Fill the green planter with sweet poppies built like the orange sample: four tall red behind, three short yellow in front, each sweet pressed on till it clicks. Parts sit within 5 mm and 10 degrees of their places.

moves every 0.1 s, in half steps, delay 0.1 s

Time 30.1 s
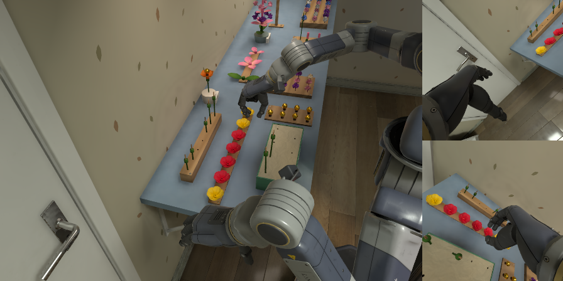C543 R524668460501600500405501532019t515529625i523564625m506564625r490541566l479539559e614626497 L497644331500600500583500445096t515512623i521394624m504394625r487393622l472396602e551657291

R433510575e479496493
R435512575e468496489
R435512575e466496487
R432514573
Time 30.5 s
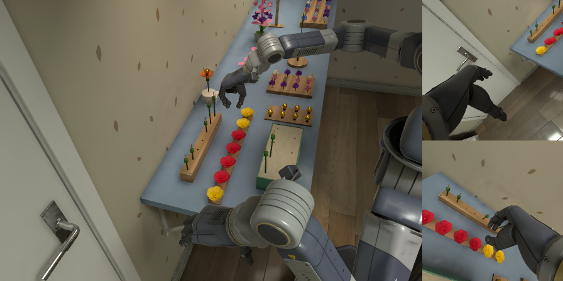C543 R509670477501600500405501532019t515529625i523564625m506564625r490541566l479539559e609625495 L497644331500600500583500445096t515512623i521394624m504394625r487393622l472396602e551657291

R434516573
R438516568
R445516561
R459512547
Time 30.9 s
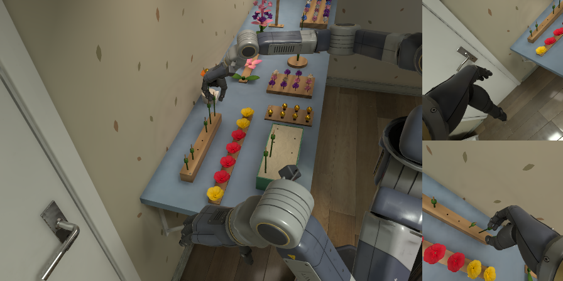C543 R494673492501600499405501532019t515529625i523564625m506564625r490541566l479539559e599624490 L497644331500600500583500445096t515512623i521394624m504394625r487393622l472396602e551657291

R474508530
R490504514
hold
hold
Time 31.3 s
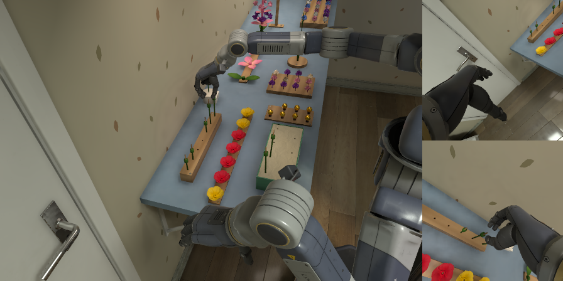C543 R489675498500600500405500532019t515529625i523564625m506564625r490541566l479539559e592624485 L497644331500600500583500445096t515512623i521394624m504394625r487393622l472396602e551657291

hold
hold
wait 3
R504512499
R504526499e497506496
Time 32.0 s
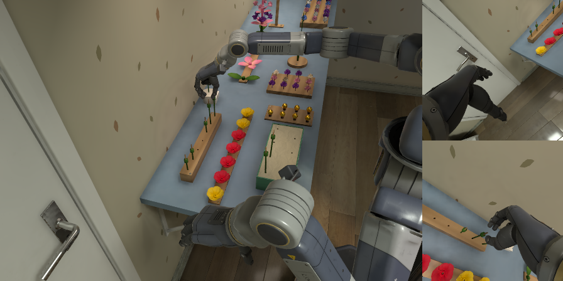C543 R489675498500600500405500532019t515529625i523564625m506564625r490541566l479539559e593624485 L497644331500600500583500445096t515512623i521394624m504394625r487393622l472396602e551657291

R504538499
R504542499
R504534497
R504522499
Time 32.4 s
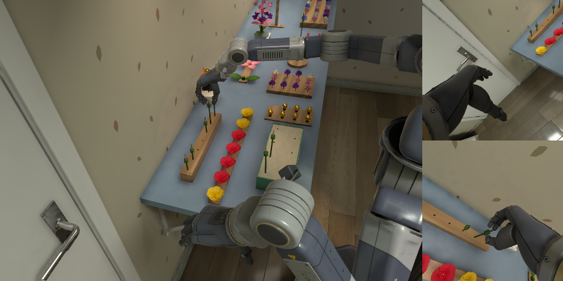C543 R489683498500600500405500532019t515529625i523564625m506564625r490541566l479539559e593627484 L497644331500600500583500445096t515512623i521394624m504394625r487393622l472396602e551657291

hold
R502502500
Rt500505499i500497500m500497500
Rt500506499i500496500m500496500
